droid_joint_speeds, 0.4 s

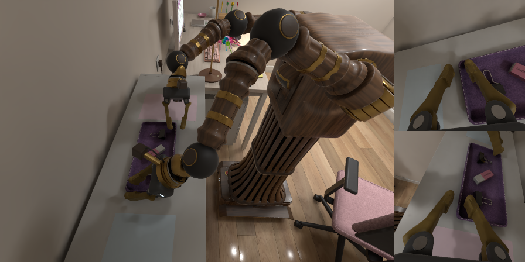R joints 99 -12 64 44 -18 -45 115, 550 225 1082, -3 77 -63, 100 4 0, 24. L joints 120 -6 -46 91 120 -46 75, 635 445 1082, 76 3 -64, 3 -100 0, 24. Torso joints 470. Camera 488 632 1530, -1 -65 -76, -100 -3 4

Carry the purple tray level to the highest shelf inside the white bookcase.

[-0.03, -0.02, -0.01, -0.04, 0.00, 0.00, -0.02, 0.76, -0.03, 0.02, 0.01, -0.02, 0.03, 0.01, -0.03, 0.76, 0.000]
